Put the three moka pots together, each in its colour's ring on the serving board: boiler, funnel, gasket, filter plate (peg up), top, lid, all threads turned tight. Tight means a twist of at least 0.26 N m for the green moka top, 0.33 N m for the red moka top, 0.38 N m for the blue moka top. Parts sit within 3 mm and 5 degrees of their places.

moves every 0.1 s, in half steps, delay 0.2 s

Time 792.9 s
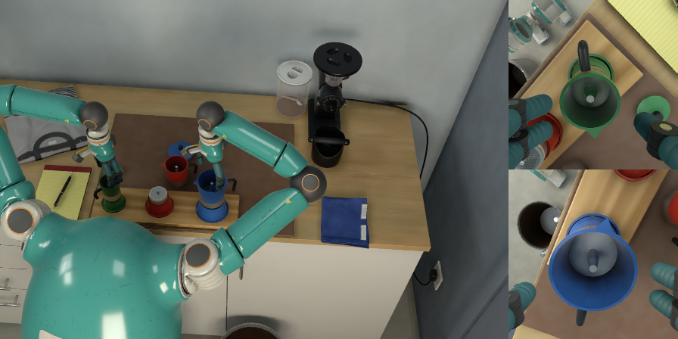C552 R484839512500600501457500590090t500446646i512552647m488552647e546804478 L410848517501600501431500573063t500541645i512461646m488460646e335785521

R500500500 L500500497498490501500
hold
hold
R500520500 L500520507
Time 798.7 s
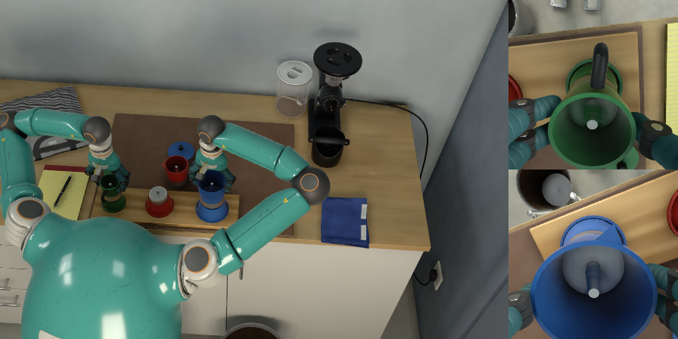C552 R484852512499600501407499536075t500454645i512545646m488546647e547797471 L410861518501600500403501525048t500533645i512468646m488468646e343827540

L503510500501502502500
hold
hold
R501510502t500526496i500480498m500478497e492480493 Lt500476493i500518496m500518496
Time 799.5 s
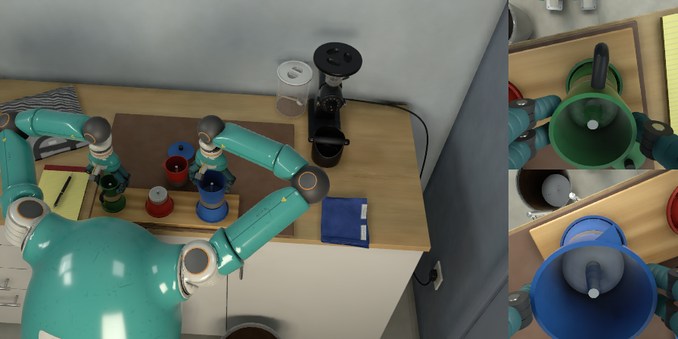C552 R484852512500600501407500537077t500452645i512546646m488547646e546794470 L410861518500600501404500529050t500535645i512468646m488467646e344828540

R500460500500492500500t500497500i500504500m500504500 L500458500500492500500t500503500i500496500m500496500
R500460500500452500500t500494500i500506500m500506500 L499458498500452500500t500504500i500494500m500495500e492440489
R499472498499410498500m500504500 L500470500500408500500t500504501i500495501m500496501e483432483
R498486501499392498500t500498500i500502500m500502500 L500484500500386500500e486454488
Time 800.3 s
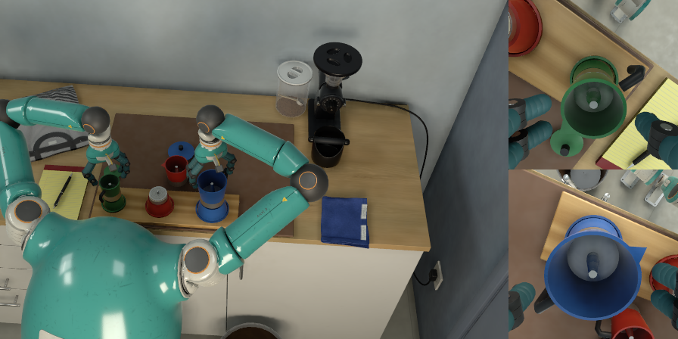C552 R484843512500600500419500442091t500446645i512553647m488554647e546795472 L410852518500600501426500433065t500541646i512460647m488460647e341812537

R500502500499388498500 L500500500500384500500
R500500500499388498500 L500500500500384500500
R500502500500388500500 L500502500500384500500e492478489
R500502500500388500500 L500500500500384500500
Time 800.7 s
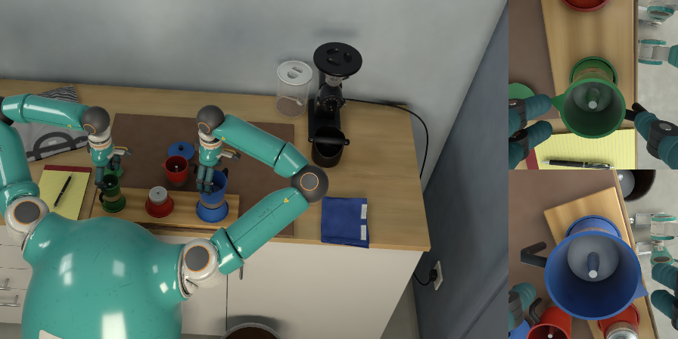C552 R484843512500600500480500402091t500446645i512553647m488554647e547797473 L410852518500600500494500400065t500541646i512460647m488460647e339808535

R500500500500388500500e500512507 L500500500501384502500e493474488
R500500500500388500500 L500500500501384502500
R500500500502388499500 L498500501500384500500
R500502500500388497500 L500500500500382500500
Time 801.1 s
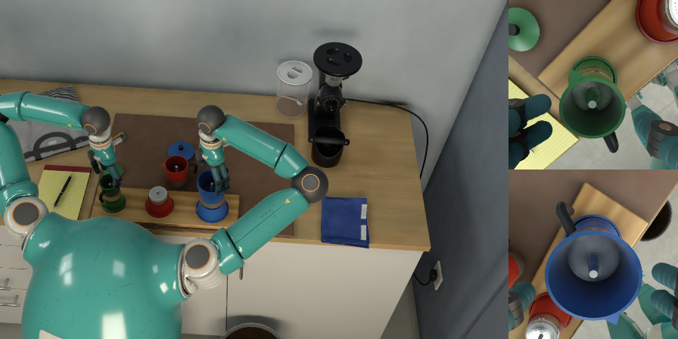C552 R484843512500600500569500427091t500446645i512553647m488554647e547802475 L410852518499600500581500441065t500541646i512460647m488460647e338802532

R500502500499388498500e498514511 L500502500501382502500
R500500500500388500500 L500500500501384502500
R500500500500388500500 L500500500500384500500
R500502500499388498500e500504503 L500500500500384500500
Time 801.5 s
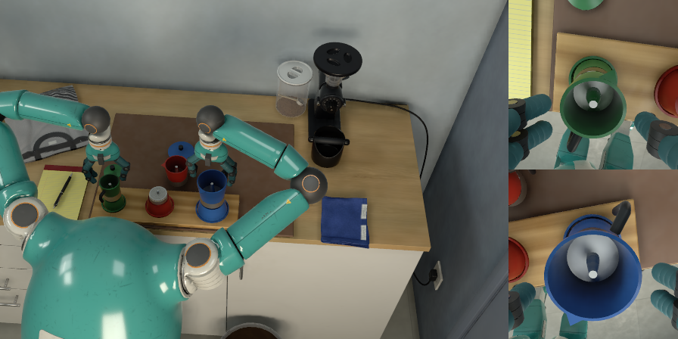C552 R484843512500600500600500494091t500446645i512553647m488554647e547805477 L410852518500600500599500515065t500541646i512460647m488460647e337799530

R500500500499388498500 L500500500501384502500
R500498500500388500500e502494496 L500500500501382502500e498478487
R500500500500388500500e502496496 L500500500503384500500
R500500500500388500500e501504502 L500500500503384500500
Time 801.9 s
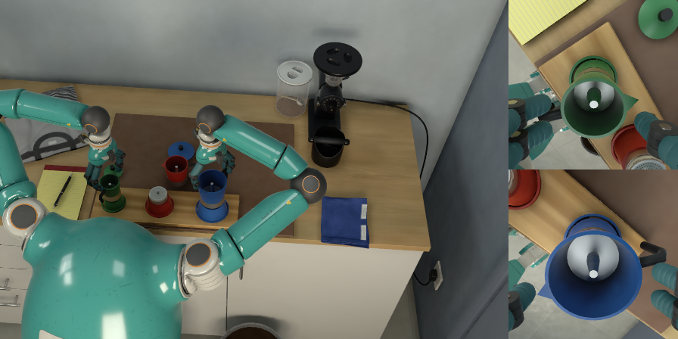C552 R484843512500600500562500578091t500446645i512553647m488554647e547807478 L410852518500600500541500591065t500541646i512460647m488460647e336794527

R500504500499388498500e502500499 L500504500500384500500
R501512502499388498500 L500512500500384500500
R500522500500388500500e504520505 L500522500500384500500
R500534500500388500500 L500532500500384500500
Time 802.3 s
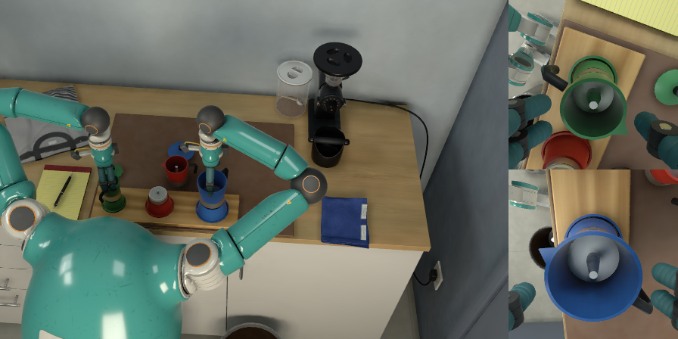C552 R484844512500600500492500600091t500446645i512553647m488554647e547807478 L410852518500600500466500594065t500541646i512460647m488460647e336791525

R500538500500396500500 L500538500500390500500
R500526500499436498500 L500524500500432500500
R500508500500478500500 L498508501
R500500500500496500500
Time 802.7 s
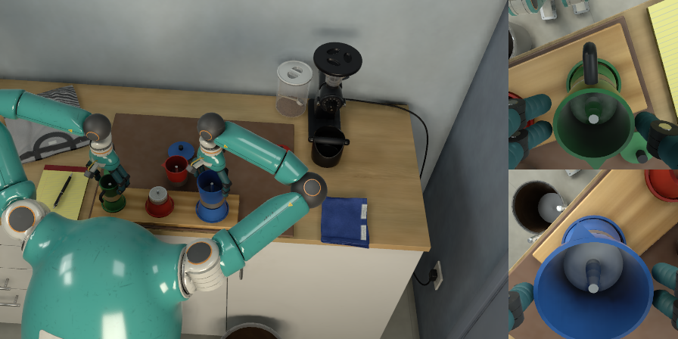C552 R484851513500600500423500564091t500446645i512553647m488554647e548814480 L410859518500600500407500537065t500541646i512460647m488460647e337790525

L500500500500500500500
R500500500
Rt500506500i500496500m500496500 Lt500496500i500504500m500504500
R500500500500502500500t500514500i500488500m500488500 L502500499500502500500t500488500i500512500m500512500
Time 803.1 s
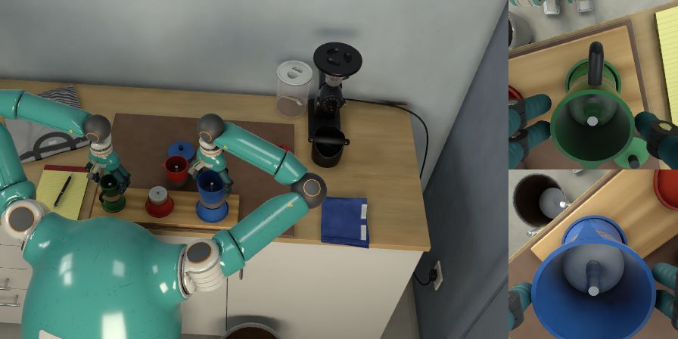C552 R484851512500600500422500562091t500446645i512553647m488554647e548814480 L410860518500600500407500535065t500541646i512460647m488460647e336790525

R498500501500504500500i500488500m500488500 L502500499500504500500t500488500i500512500m500512500
R498500501500506500500t500497500i500495500m500495500 L502500499500506500500t500498499i500501499m500501499
R500502500t500509500i500493500m500493500 L500500500t500489496i500506498m500506498
R500506500500504500500t500523498i500484499m500484499 L500504500500504500500t500476492i500515496m500515496
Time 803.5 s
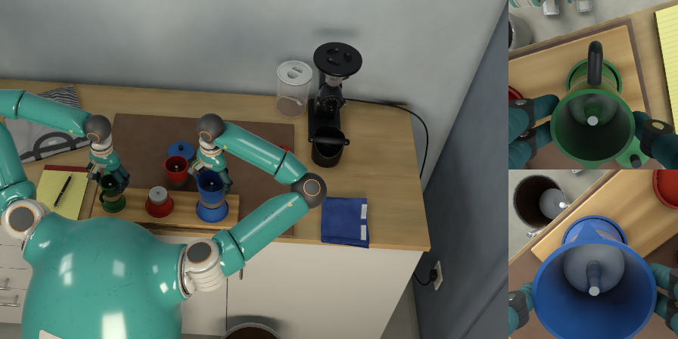C552 R484851513500600500423500564079t500451645i512547647m488547647e548814481 L410860518500600500407500538053t500536646i512466647m488467647e337790525

R500510500500512500500t500534495i500477498m500477498 L500508500500512500500t500469489i500523494m500522494
R500510500500540500500 L500510500500540500500t500472490m500522494
R501510502500570500500t500535493i500473496m500473496 L500510500500570500500t500469490i500526494m500525494
R501510502500586500500 L500510500500586500500i500525494
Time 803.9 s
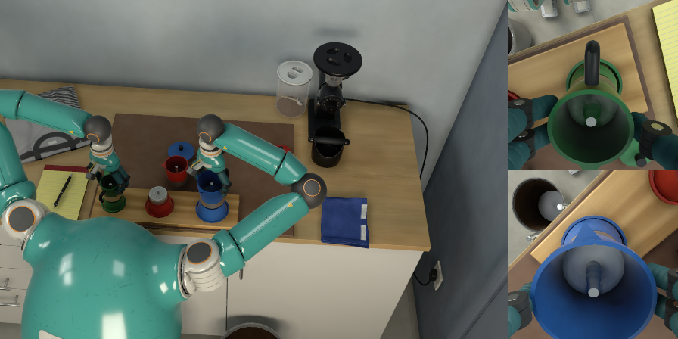C552 R484852512500600500433500574076t500453645i512545646m488546646e548814480 L410860518500600500414500551049t500533644i512466646m488467646e337791526

R501510502500590500500 L500510500498588501500
R501510502498588501500 L500510500498588501500
R501510502498588501500 L500510500498588501500
R501510502500588500500 L502510499500590500500
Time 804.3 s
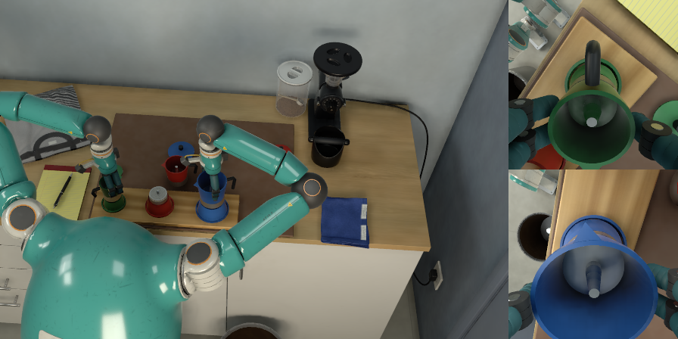C552 R484852512500600500492500600075t500453645i512545646m488546646e549812479 L410860518500600500462500593049t500533645i512467646m488468646e336795528

R501510502500588500500 L500510500500590500500
R501510502498588501500 L499510498498588501500
R501510502498590501500 L500510500498588501500
R503510500500590500500 L500510500500588500500
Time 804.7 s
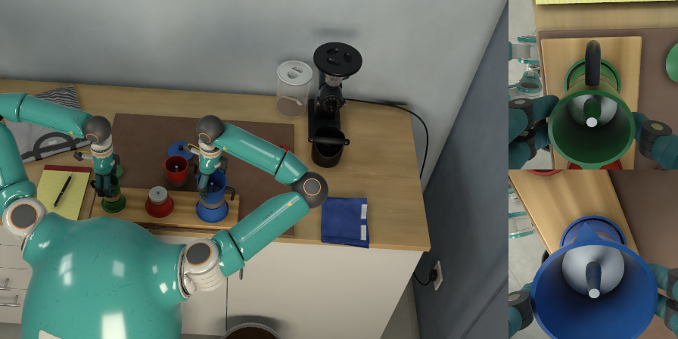C552 R484852512500600500555500584075t500453645i512545646m488546646e549810478 L410860518500600500527500596049t500533645i512467646m488468646e337799530

R503510500500588500500 L499510498500588500500
R503510500498588501500 L499510498500588500500
R503510500498590501500 L500510500500590500500
R500510500498590501500 L500508500500590500500
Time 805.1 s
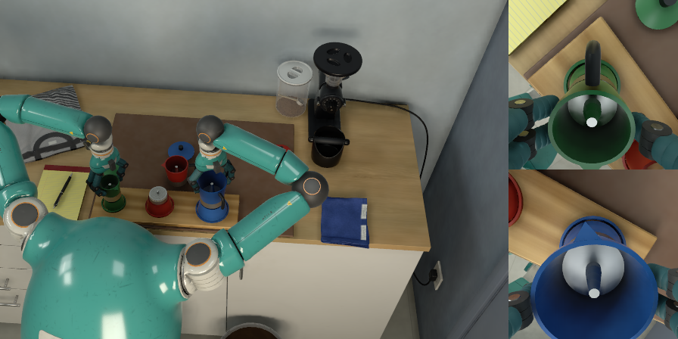C552 R484852513500600501595500532075t500453645i512545646m488546646e549809477 L410861518500600500581500559049t500533645i512467646m488467646e337803532

R502512499498588501500 L500510500499588498500
R502512499500588503500 L500510500499588498500
R502510499500588503500 L500510500500588500500
R502510499498588501500 L500510500500590500500
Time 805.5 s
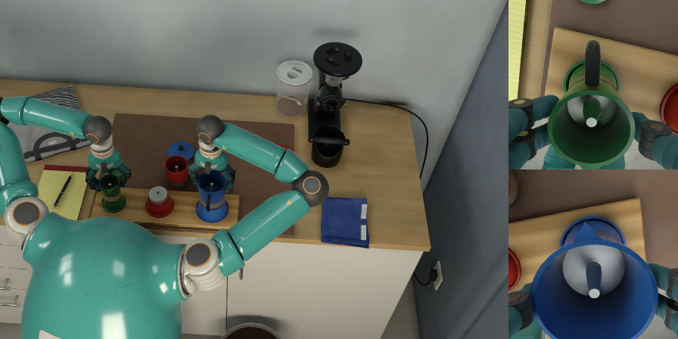C552 R484852513500600500597500474075t500454645i512545646m488546646e548807477 L410861518500600500600500505049t500533645i512467646m488467646e338806533

R500512500498588501500 L500510500499588498500
R500512500501588502500 L501510502499588498500
R502510499501588502500 L501510502497588500500
R500510500501590502500 L501510502497590500500
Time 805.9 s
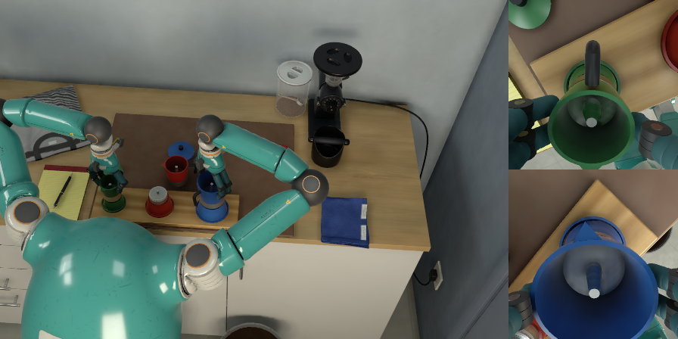C552 R484852513501600500560499420075t500454645i512545646m488546646e548806476 L410861517500600500582500443049t500533645i512467646m488467646e338810535

R500510500500590503500 L501510502499590498500
R500510500501588502500 L501510502499588498500
R500512500501588502500 L501510502497588500500
R500512500501588502500 L501510502497588500500
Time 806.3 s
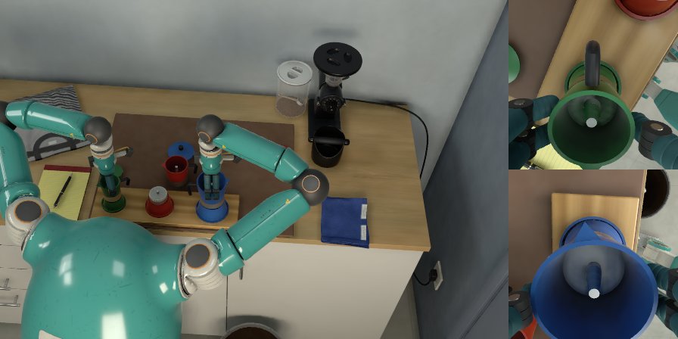C552 R484852512501600500490500401075t500453645i512545646m488546646e548804475 L410861517500600501520501402049t500533645i512467646m488467646e340816537

R500510500501588502500 L501510502498588501500
R500510500502588499500 L503510500498588501500
R500510500502588499500 L503510500497590500500
R500512500500588500500 L501510502497588500500
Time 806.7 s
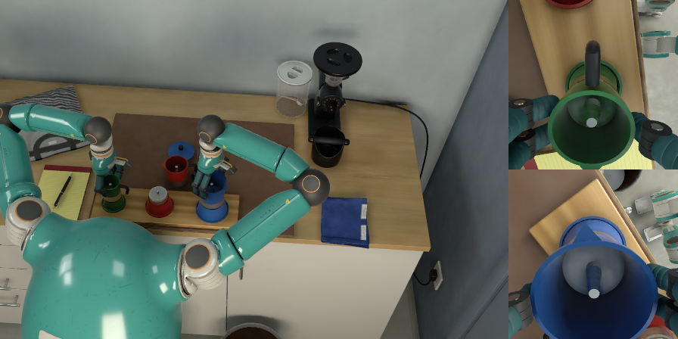C552 R484852512500600500437500422075t500453645i512545646m488546646e548803474 L410861518500600501463501407049t500533645i512467646m488467646e341819538

R501512502500588500500 L501510502498588501500
R501510502500588500500 L503510500498588501500
R498510501500588500500 L503510500497588500500
R498510501499586498500 L501510502499586498500
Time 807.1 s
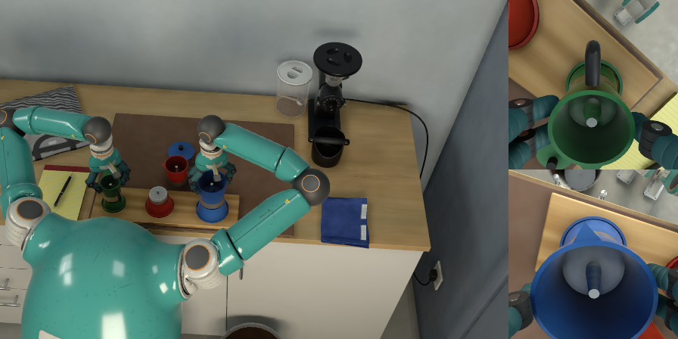C552 R484852512499600500401499486075t500453645i512545646m488546646e548801473 L410861518500600501410500457049t500533645i512467646m488468646e343826540

R497510502500572500500 L501510502500574500500
R478502507503548508500 L503510500498554501500
R497510502500530500500 L503510500498530501500
R512512499499516496500
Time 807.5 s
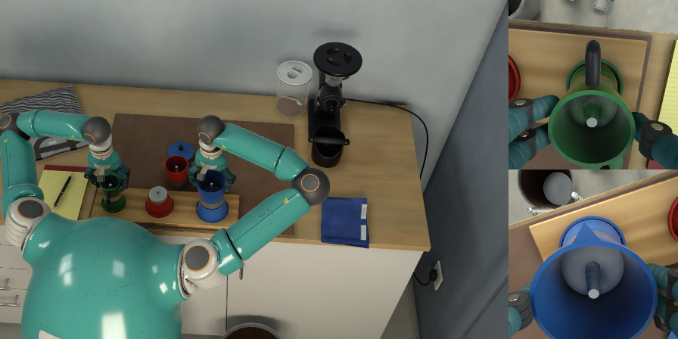C552 R483853512499600500406499534075t500453645i512544646m488545646e548800473 L410861518500600501400500505049t500533645i512467646m488468646e344830541

L500510500500504500500
hold
R506508501
Rt500527496i500481498m500480498e489484498 Lt500476493i500519496m500518496
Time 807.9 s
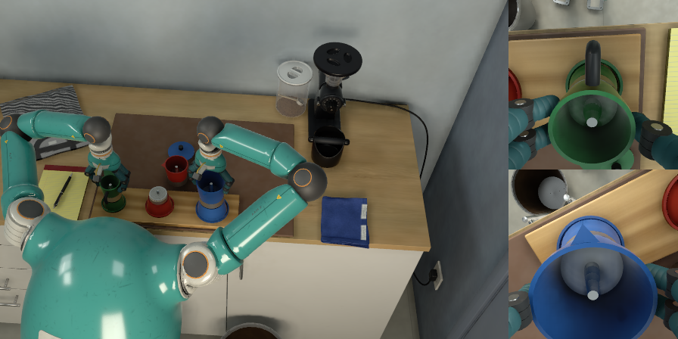C552 R484853512499600501410498543075t500453645i512544646m488545646e544788467 L410861518501600501401500514049t500533645i512467646m488468646e345831541

Rt500509500i500493500m500493500 Lt500492498i500506499m500506499e496492498
R503506500498500497500t500499500i500501500m500501500 L502506499t500501500i500499500m500499500
R503502500t500498500i500502500m500502500 L502502499t500502500i500498500m500498500e498482497
R501494502t500497500i500502500m500502500 L503496500t500502500i500497500m500497500e495476496
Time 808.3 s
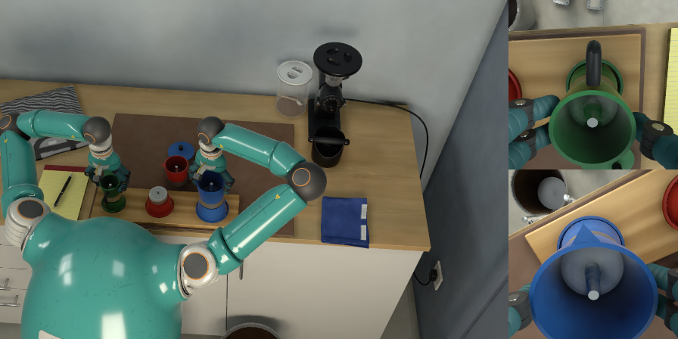C552 R484853512499600501410498543076t500452645i512545646m488546646e543786466 L410861518501600501401500514050t500535644i512467646m488467646e344830541

R501476502t500496500i500503500m500503500 L500476500t500503500i500496500m500496500e499468496
R502460499499492498500t500493500i500507500m500506500 L500460500500492500500t500504500i500495500m500495500e498456494
R502460499499452498500i500507500 L500462500500456500500t500505501i500496501m500496501e492444489
R500470500500406500500t500498500i500504500e509518508 L500472500500418500500m500497501e488448487
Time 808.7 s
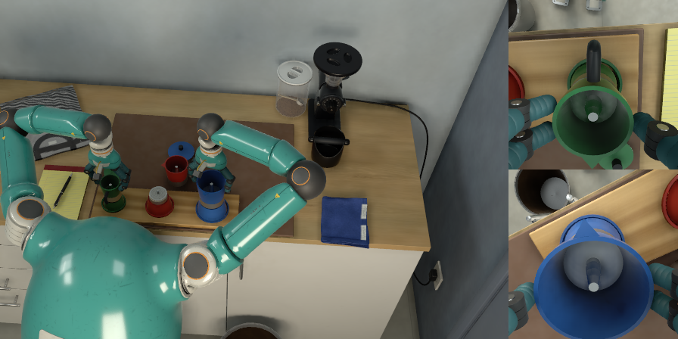C552 R484848512500600500409500541086t500447645i512550646m488550646e542784465 L410856518500600500401500512059t500539645i512463646m488463646e344822540

R500486500499388498500i500501500m500501500 L500486500500400500500t500501501e491462487
R501496502499384498500i500499500 L501496502500398500500e492470489
R500502500499384498500 L498500501500398500500t500499500
R500502500500384500500t500501501 L499500498500398500500
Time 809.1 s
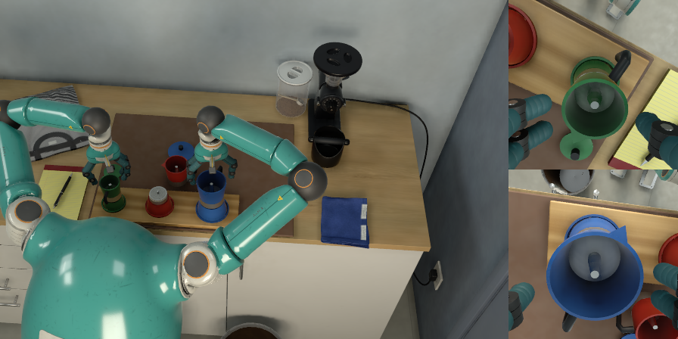C552 R484844513500600500403500475092t500445645i512554646m488554646e544787467 L410852518500600501411500454065t500542646i512460647m488460647e342814538

R500502500500384500500 L500502500500398500500
R500500500500384500500e504514509 L500500500500398500500e492476489
R500500500499382498500 L500500500500396500500
R500500500502384499500e501506504 L500500500500398500500
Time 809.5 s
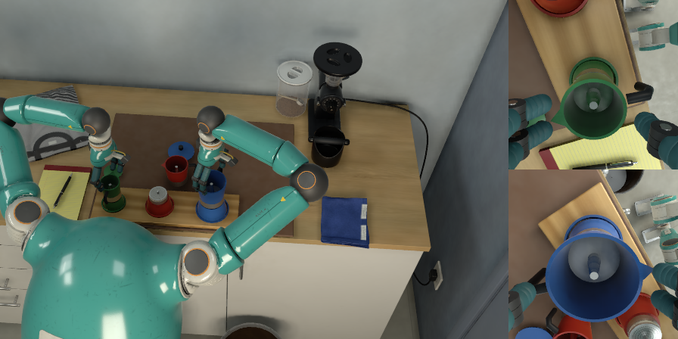C552 R484844513500600500458500409091t500446646i512554646m488554646e545791469 L410853518500600500469500405064t500541646i512460647m488460647e340810536

R500502500500384500500 L500502500500398500500
R500500500500382500500e502510506 L500502500501396502500e495478489
R500502500499384498500 L500512500501398502500
R500500500502384499500 L500522500500398500500
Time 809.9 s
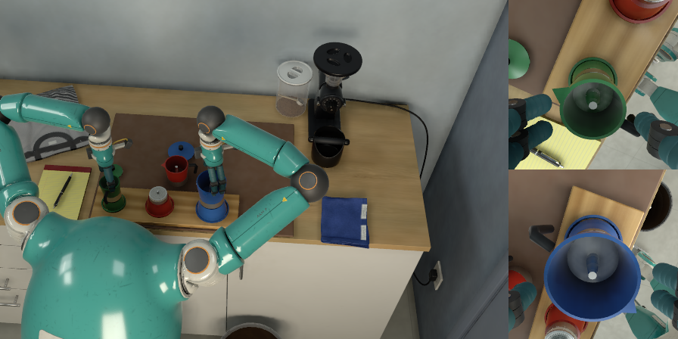C552 R484844512500600500544500410090t500446646i512554646m488554646e546794471 L410853518500600500545500411064t500541646i512460647m488460647e338805534

R500500500500384500500e505516506 L500534500500398500500
R500500500500382500500 L500538500500404500500
R500500500500384500500 L500524500500442500500
R500502500499384498500e500512510 L498508501500480500500
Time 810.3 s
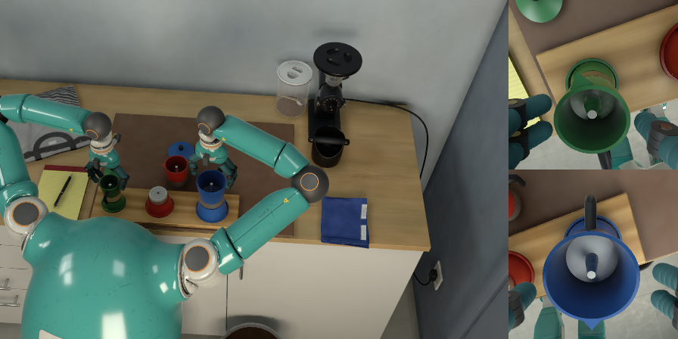C552 R484844513500600500599500489090t500446646i512554646m488554646e547798473 L410859518500600500597500475064t500541646i512460647m488460647e337804532

R500502500499384498500
R500500500500382500500 L500500500500500500500
R500500500500382500500e502516509
R500500500500384500500
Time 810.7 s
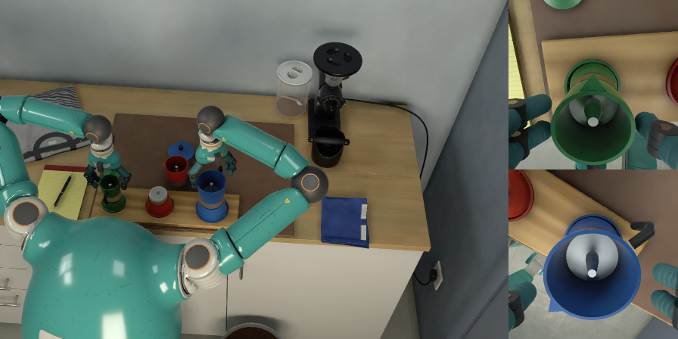C552 R484844512500600500571500570090t500446646i512554646m488554646e547802475 L410860518500600500599500484064t500541646i512460647m488460647e337804532

R500500500500384500500
R500504500500384500500e500518510
R500512500500384497500
R500522500500384497500
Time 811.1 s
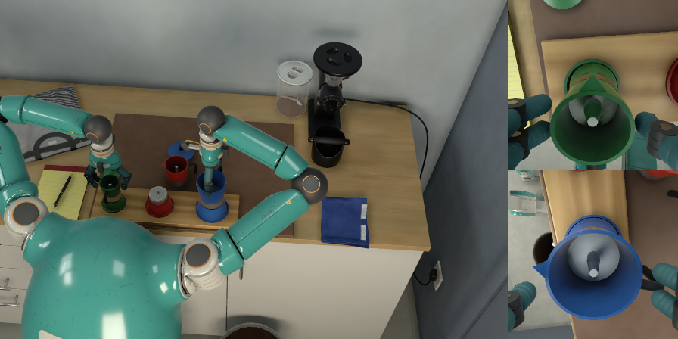C552 R484844512499600500491500600090t500446646i512554646m488554646e548805477 L410860518500600500599500484064t500541646i512460647m488460647e337804532

R500534500500384500500e504532509
R500538500500392500500e505530506 L500500500
R500524500500434500500e504522505
R500510500500476500500e498508504
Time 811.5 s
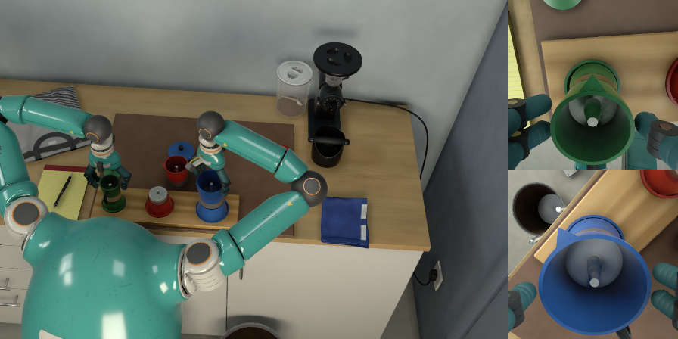C552 R484851512500600500419500558090t500446646i512554646m488554646e548812479 L410860518500600500599500484064t500541646i512460647m488460647e337804532

Re498500501
hold
hold
hold
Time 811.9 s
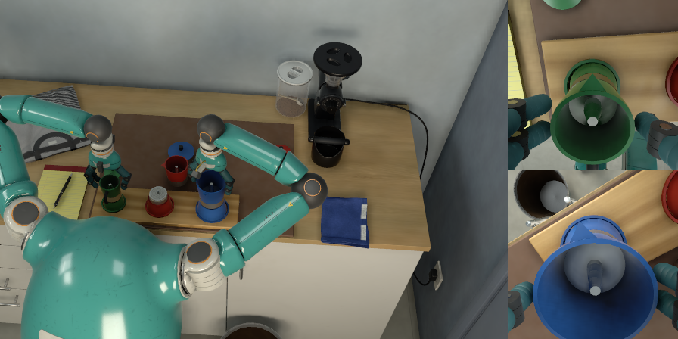C552 R484852512500600500413500549090t500446646i512554646m488554646e549813480 L410860518500600500599500484064t500541646i512460647m488460647e337803532

hold
R498498501t500507500i500490501m500490501 Lt500492500i500508500m500508500
R498500501500502500500t500511500i500487501m500487501 L499500498500502500500t500488500i500512500m500512500
R498500501500504500500i500487500m500487500 L499500498500504500500t500488500i500512500m500512500
R498500501500506500500t500497500i500501500m500500499 L500500500500504500500t500497499i500502499m500502499
R500504500500506500500t500509500i500493500m500492500 L500502500500506500500t500485496i500509498m500509498
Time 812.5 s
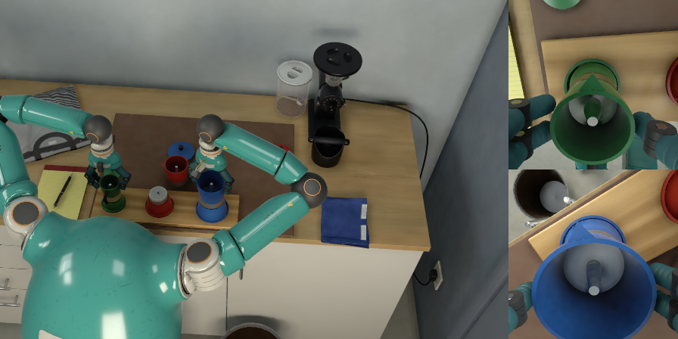C552 R484852513500600500413500550079t500451646i512547647m488547647e548813480 L410860518500600500599500483052t500535646i512466647m488467647e337803532

R500508500500504500500t500523498i500484499m500483499 L500506500500506500500t500473491i500518495m500518495
R500508500500524500500t500533494i500475497m500475497 L500510500500524500500t500469489i500523494m500523494
R500508500500558500500 L500512500500556500500i500523494
R500510500498580501500t500534493i500472496m500472496 L498512501500580500500t500469489i500526493m500525493
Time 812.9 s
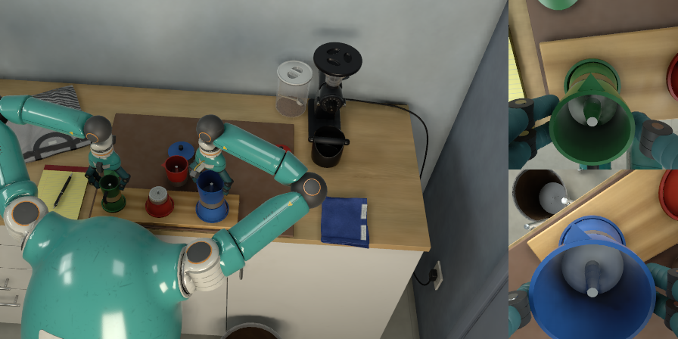C552 R484852513500600500415500553077t500452646i512545647m488546646e548813480 L410861517500600500598500480050t500534645i512467647m488467646e337804533

R500510500498588501500 L498510501500588500500
R498508501498588501500 L498510501497588500500
R498508501498588501500m500471496 L498510501497588500500
R500510503498588501500 L500510503499588498500
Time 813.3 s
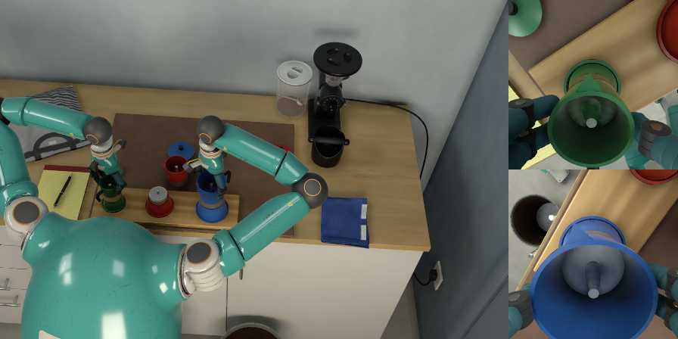C552 R484853513499600501454499589075t500454645i512545647m488546646e549812479 L410861517500600501575501434049t500533645i512467646m488467646e338807534

R500510500499588498500 L500510503500590500500
R500510500499588498500 L501510502500588500500
R500510503498588501500 L501510502497588500500
R501510502500588503500 L501510502497588500500
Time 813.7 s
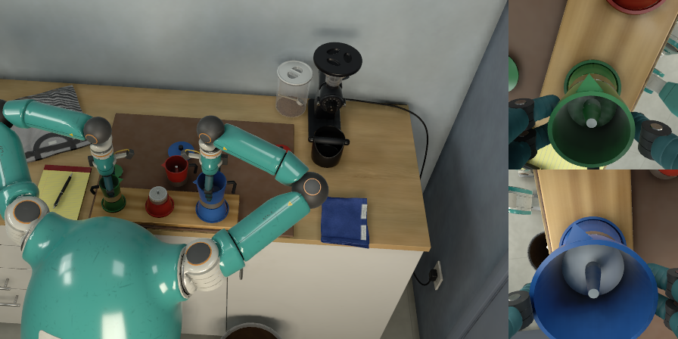C552 R484853513500600501518499598075t500454645i512545647m488546646e549810478 L410861517500600501518501402048t500533645i512467646m488468646e338812536

R501510502500588503500 L501510502498588501500
R500510500498590501500 L501510502500590500500
R500510500498590501500 L501510502497590500500
R500510503498588501500 L501510502498588501500
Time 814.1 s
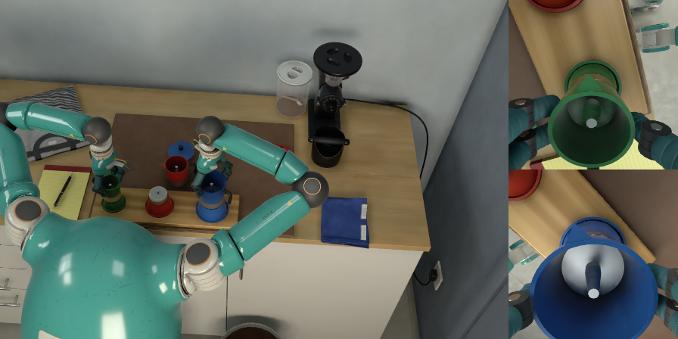C552 R484853513500600501574500567075t500454645i512545647m488546646e549809477 L410861517500600501454501411048t500533645i512467646m488468646e340816537

R501510502498588501500 L501510502498588501500
R500510500500588503500 L503510500498588501500
R500512500500588503500 L503510500498588501500
R501510502500588503500 L503510500500580500500
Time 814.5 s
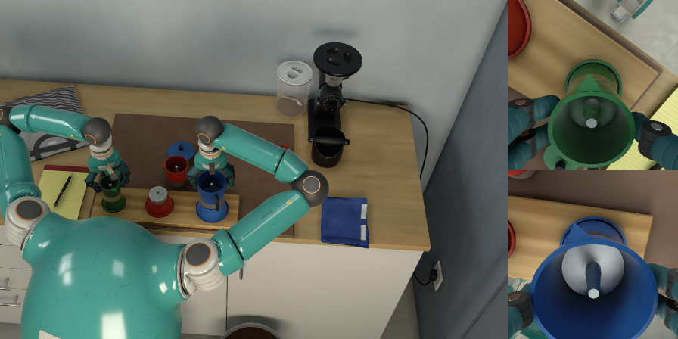C552 R484853513501600501600499498075t500454645i512545647m488546646e548807477 L409861518500600501406500466048t500533645i512467646m488468646e341823539

R501510502500588503500 L501510502500568500500
R500510500500588503500 L502510499498550501500
R500510500500588503500 L502510499498526501500
R501510502500588503500
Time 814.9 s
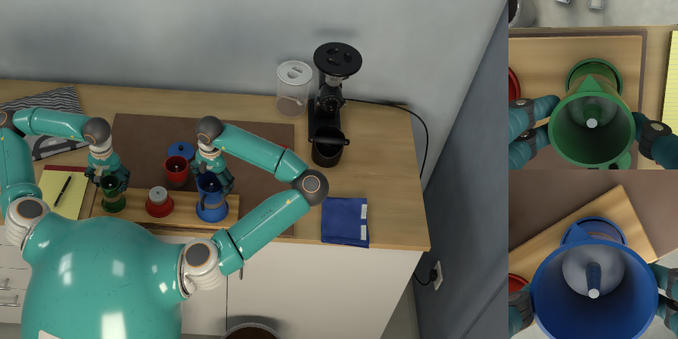C552 R484853513501600501582500443075t500454645i512545647m488546646e548805476 L409861518501600501401500517048t500533645i512467646m488468646e343826540

R500510500501588502500
R500510500501588502500
R500510500501588502500
R500510500501590502500
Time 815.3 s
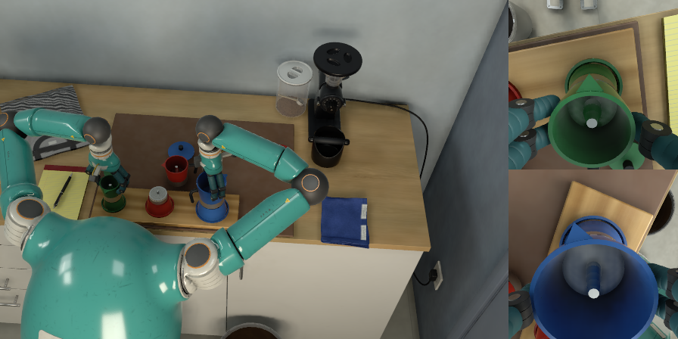C552 R484853513501600500522499403075t500454645i512545647m488546646e548803476 L410861518500600501404500527048t500533645i512467646m488468646e343827540

R500510500501590502500
R500510500503588500500
R500510500503588500500
R500510500503588500500
